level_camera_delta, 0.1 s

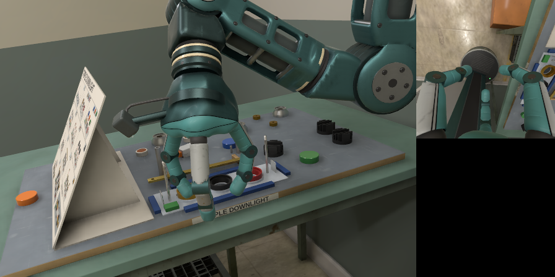R -24 239 419, -1 100 1, 9 0 100, 59, tips 0 -38 152, 33 19 153, -33 19 153. Base. Camera 1219, -4 36 93, 99 11 0

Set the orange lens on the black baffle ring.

R494502500500500499499t500500500i500500500m500500500 B540500500
